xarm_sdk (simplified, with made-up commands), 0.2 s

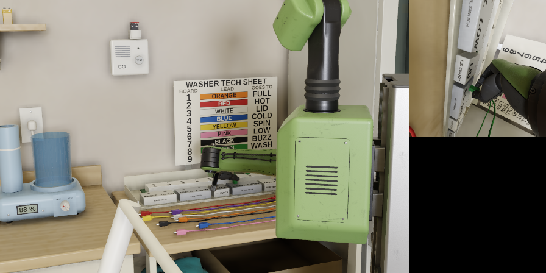R 354 -722 54, -59 -69 -42, 79 -60 -12, 2, tips 15 35 124, 16 58 126, 6 45 63, -10 43 56. Base. Camera 23 1054 542, 23 -95 -19, -97 -23 -1
arm.set_servo_cartesian([353.8, -721.7, 54.5, -164.8, 63.9, 66.2])
arm.set_gripper_position(14)
arm.move_thumb(14.8, 35.0, 124.1)
arm.move_index(15.7, 58.0, 125.6)
arm.move_middle(6.3, 45.0, 63.3)
arm.move_ring(-10.0, 43.1, 56.2)
base.move(0.0, 0.0, 0.0)

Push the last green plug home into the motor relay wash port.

arm.set_servo_cartesian([354.6, -721.3, 55.2, -164.1, 63.6, 66.8])
arm.set_gripper_position(32)
arm.move_thumb(14.8, 32.9, 124.1)
arm.move_index(15.7, 61.0, 125.6)
arm.move_middle(6.3, 44.9, 63.1)
arm.move_ring(-10.0, 42.5, 56.7)
base.move(-0.1, 0.0, 0.0)
